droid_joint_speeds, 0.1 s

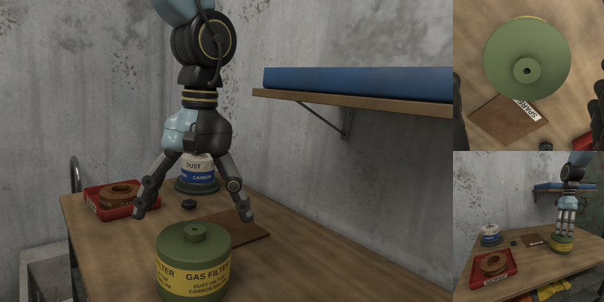R joints 36 35 18 115 -18 34 -143, 609 -217 159, -1 0 -100, -74 67 1, 152, tips 0 -93 176, 30 91 178, 0 91 178, -30 90 178. Torso joints 591. Camera 359 -614 379, 60 76 -24, 79 -61 6

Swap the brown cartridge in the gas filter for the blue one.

[0.00, 0.04, -0.02, -0.01, -0.02, -0.03, 0.00, 0.00, 0.000, 0.000, 0.000, 0.000, 0.000, 0.000, 0.000, 0.000, 0.000, 0.000, 0.000, 0.000, -0.001]
